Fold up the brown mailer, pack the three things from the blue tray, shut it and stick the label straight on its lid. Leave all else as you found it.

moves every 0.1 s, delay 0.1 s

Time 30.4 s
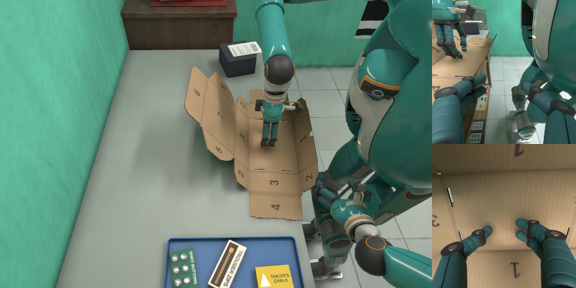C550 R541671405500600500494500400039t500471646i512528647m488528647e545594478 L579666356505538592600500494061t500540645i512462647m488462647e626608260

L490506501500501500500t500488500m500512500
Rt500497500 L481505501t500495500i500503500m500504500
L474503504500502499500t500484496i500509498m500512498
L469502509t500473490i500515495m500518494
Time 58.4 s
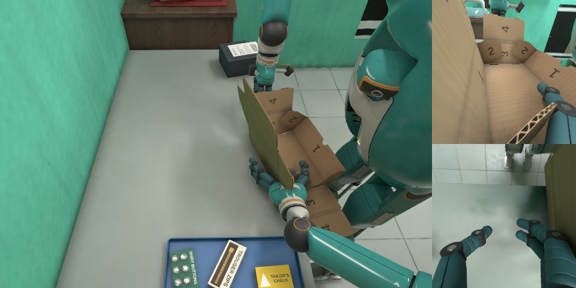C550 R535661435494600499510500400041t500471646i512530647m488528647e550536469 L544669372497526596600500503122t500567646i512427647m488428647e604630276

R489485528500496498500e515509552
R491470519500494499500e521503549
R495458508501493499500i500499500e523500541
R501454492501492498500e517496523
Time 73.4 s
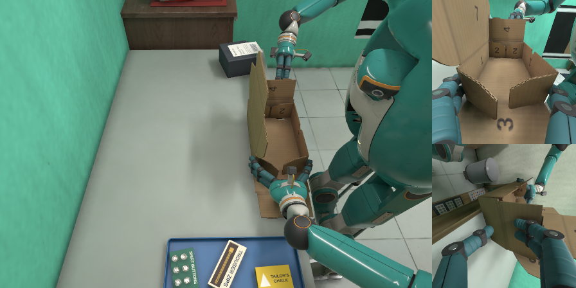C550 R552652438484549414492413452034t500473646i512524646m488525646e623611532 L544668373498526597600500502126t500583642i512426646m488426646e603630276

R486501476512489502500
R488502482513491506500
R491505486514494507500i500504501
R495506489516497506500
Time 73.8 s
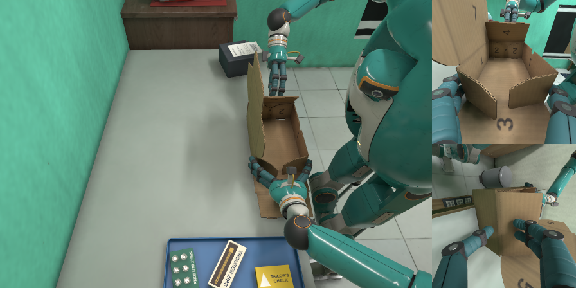C550 R547653430494563423505423436034t500473646i512524646m488525646e604612529 L544668373498526597600500502126t500582642i512425646m488425646e603630276

R497507492518500505500i500504501
R498508494519502504500i500504502
R499509494519503503500
R500510494519504502500
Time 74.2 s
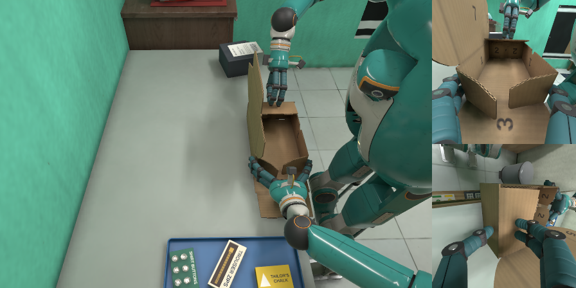C550 R546656427490581442510442419036t500473646i512527647m488525646e592611526 L544668373498526597600500502126t500582642i512425646m488425646e603630276

R500510495519504502500i500500501
R500511496519503501500
R500513496520503500500i500497500
R499514497520503499500i500496499
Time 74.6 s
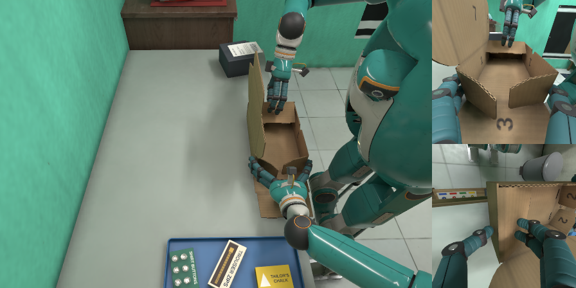C550 R546660426485593465507466406037t500473646i512530648m488525646e580613518 L544668373498526597600500502126t500582642i512424645m488425646e603630276

R496512497519503498500i500495499
R494510498518503495500i500495499
R493507498515502494500i500495499
R495504499511501494500i500495499m500499500
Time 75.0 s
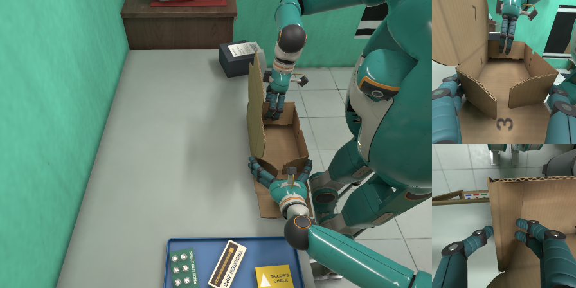C550 R544664425489599492502492400036t500473646i512528647m488526646e567616504 L544668373498526597600500502126t500582642i512424645m488425646e603630276

R497502500507501496500i500495499
hold
hold
hold
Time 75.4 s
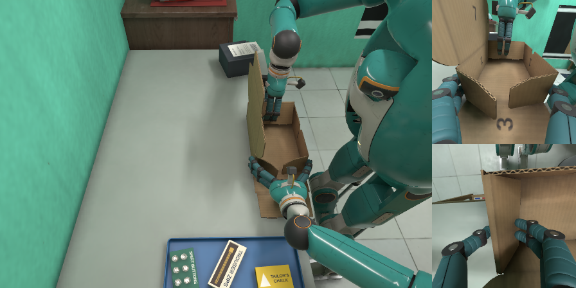C550 R543665425493600500501500400035t500473646i512526647m488526646e562615498 L544668373497526597600500503126t500582642i512424645m488425646e603630276

R499503501t500505500i500499500m500500501
R498505501500500499500i500499500m500501500
R497507502500500497500t500505500i500500501
R496508502500500496500 Lt500480508i500517505m500515505
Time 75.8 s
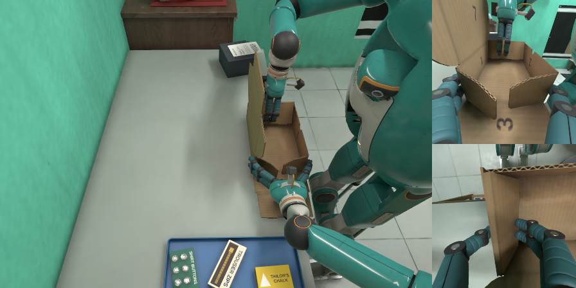C550 R542666425494600500501500400032t500477646i512526646m488526647e562616498 L544668373497526597600500503126t500582642i512424645m488425646e603630276

R497507502t500511496i500490497m500489497
R498505503500500498500t500522490i500479493m500479494
R499503504t500531483i500473489m500473490
R499501503t500526485i500480492m500480492
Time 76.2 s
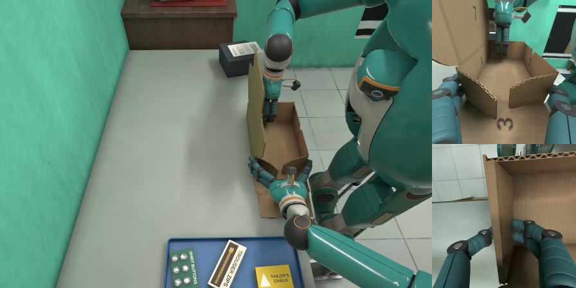C550 R541668427498600501501501400014t500486643i512516644m488517644e562616498 L544668373498526597600500502126t500583642i512425646m488425646e603630276

R500500500t500524487i500487496m500485495
R500500500t500522489
R500500501i500487496
Rt500522488i500485495m500483494
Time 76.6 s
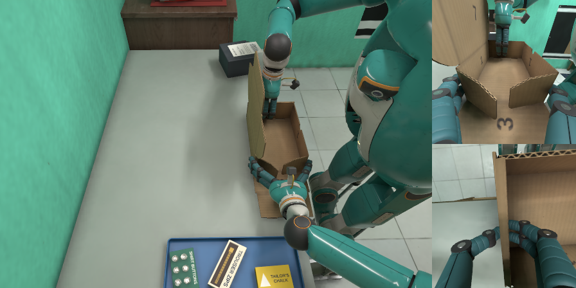C550 R541668428498600500501500400003t500492641i512512643m488512643e563616499 L544668373498526597600500502126t500583642i512425646m488425646e603630276

Rt500522487i500483493m500482492
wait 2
Lt500490505i500508503m500507503
Rt500523486i500483493m500481491 L501503498t500499500i500500501m500500501
L502502493t500501499i500499500m500499499
L503501487t500503498i500498499m500498498
L503499484500501500500t500504497i500497498m500497497
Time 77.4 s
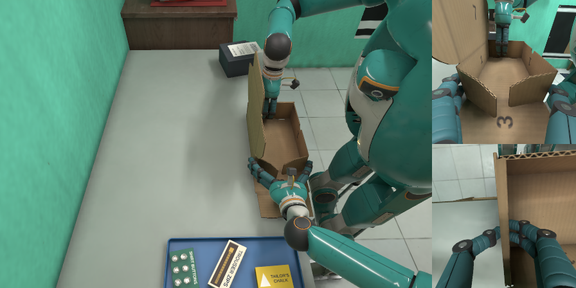C550 R541668428498600500501500400003t500492642i512512644m488512644e563616500 L544668372498526597600500502126t500583641i512423645m488423646e603630276

L503498484t500506496i500492495m500492495
L501499490t500511491i500485489m500485489
Lt500508493i500486490m500486490
Lm500490493
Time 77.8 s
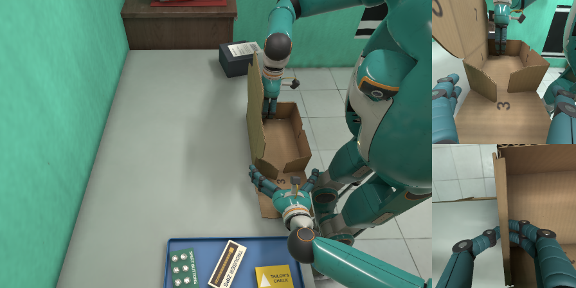C550 R541668428498600500501500400003t500492642i512512644m488512644e563616500 L545667366499526597600500501126t500590637i512416641m488417641e606628273

Lt500501499i500496497
Rt500521488i500485494m500482492 L502500500t500496504i500505504m500504503
R500501500t500516493i500490497m500487495 L509499497501499500500t500489509i500513509m500512509e508496496
Rt500512495i500493498m500489496 L517496494502497500500t500487509i500512508e518494492
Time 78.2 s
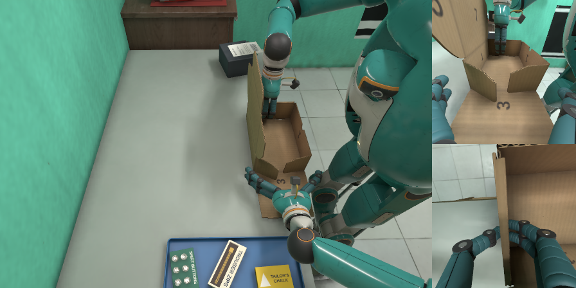C550 R541668428498600500501500400003t500492642i512512644m488512644e563616500 L546667366499526597600500501126t500594633i512408635m488408635e606628273

Rt500510496i500495499m500491497 L527487493504495500500t500485509i500513508m500513508e531490487
Rt500508496i500496499m500492497 L534478495504493500500t500486507i500511506m500514506
Rt500507497i500497499m500493498 L530466503503492500500t500490504i500511504m500514504
Rt500506497m500494498 L521460514502492500500t500493502i500511502m500511502
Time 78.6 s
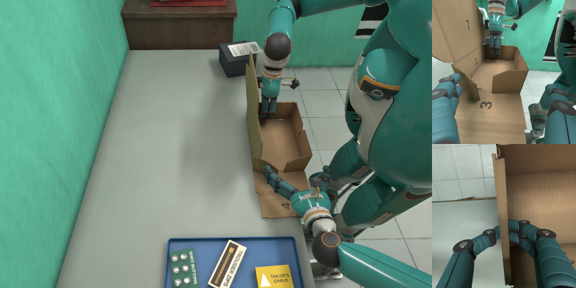C550 R541668428498600500501500400004t500491643i512512645m488513644e563615500 L556662364492522597600500508126t500578644i512423644m488423645e618623268

Rt500506498i500498500m500495498 L514467531501491500500t500495500i500513500m500513500
Ri500497500m500494498 L509480543501491500500t500496500i500512500m500512500e483498500
L506489542501493500500t500495500i500512500m500511500
L505495534501495500500t500490500i500512500m500512500
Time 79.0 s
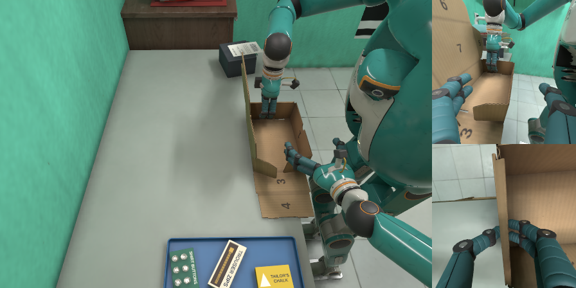C550 R541668428498600500501500400005t500491643i512513645m488513645e563615500 L563650373481521596598500519116t500570646i512436647m488437647e620618265

L505497532501496500500t500490500i500512500m500512500
L505498532502496500500t500490500i500512500m500512500
L503499537502495500500t500492499i500511500m500510500e439497521
L503501543501495499500t500492499i500505500m500505500e437506532
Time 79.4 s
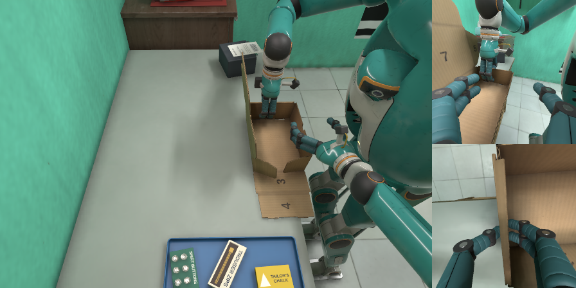C550 R541668428498600500501500400005t500491643i512513645m488513645e563616500 L565648390472520594596500528089t500559646i512452646m488453647e602617268

L502503546499496500500t500491500i500505500m500504500e446516541
L500505547500496500500t500490500e459524546
L498505548501496500500t500501500i500501500m500501500e469526549
L497504546501497500500t500498500i500504500m500504500e477525549
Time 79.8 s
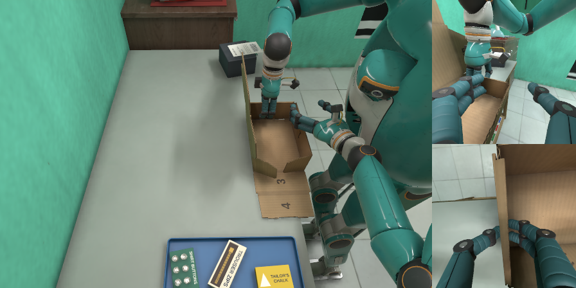C550 R541668428498600500501500400005t500491643i512513645m488513645e563616500 L565649410466519592594500535073t500548646i512459646m488459647e580623284

L498503537501498500500t500497500i500501500m500501500e486519539
L499503525500498500500
L499501513t500495500i500499500m500499500
Lt500498500i500501500m500501500
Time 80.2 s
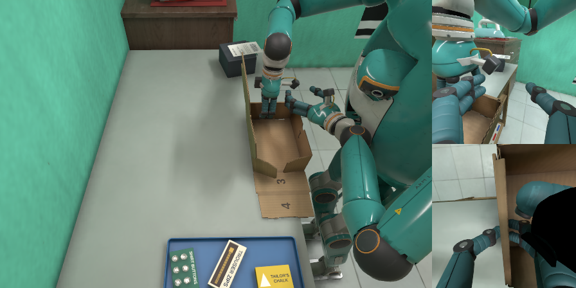C550 R541668428498600500501500400005t500491643i512513646m488513645e563615500 L563651426462517591592500538068t500545646i512461646m488461647e573631301

Lt500497500i500499500m500499500
hold
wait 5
L499501500
L498503500501499500500
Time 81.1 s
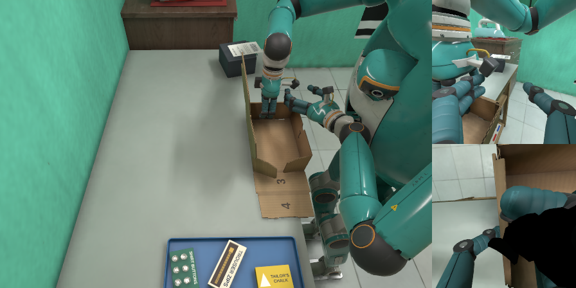C550 R541668428498600500501500400005t500491643i512513646m488513645e563616500 L563651427462518591592500539065t500542646i512460646m488460647e572632302

L498506500
L500508500
L500509500
L500509500
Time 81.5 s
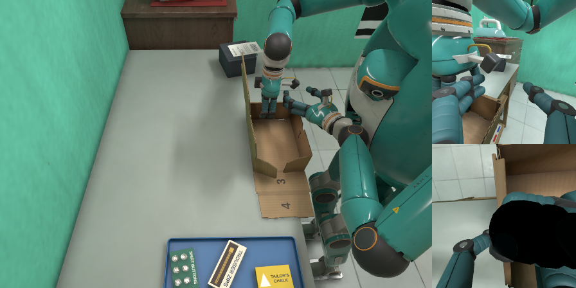C550 R541668428498600500501500400005t500491643i512513646m488513645e563616500 L563653427461517591592500539065t500541646i512460646m488460647e574633302

L500509500
L500509500
L500508500
hold
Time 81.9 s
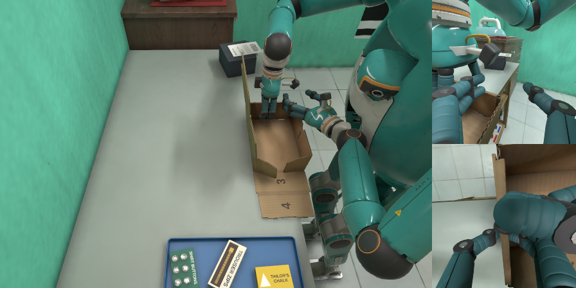C550 R541668428498600500501500400005t500491644i512513646m488513645e563615500 L563656427461516591592501539065t500541646i512460646m488460647e576635302

hold
L499509500
R500501500 L499511500
L499514500
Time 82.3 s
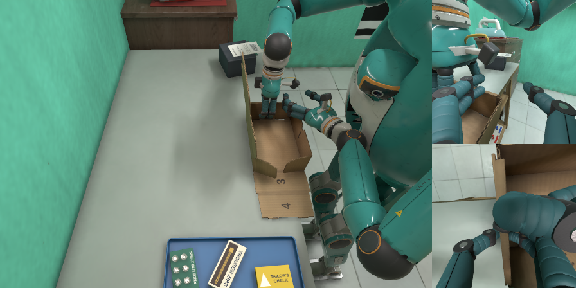C550 R541668428498600500501500400005t500491644i512513646m488513645e563615500 L563656427461515591592502539065t500541646i512460646m488459646e577636302

L499515500
L499515499
Lm500501501
hold
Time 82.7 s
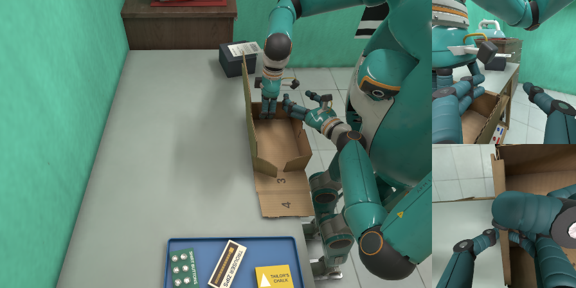C550 R541668428498600500501500400005t500491643i512513646m488513645e563615500 L563657427461514591592504539065t500541646i512460646m488459646e578637302

L498514500
L498515500
Rt500505499i500496499m500493498 L498517500m500502501
L498519499
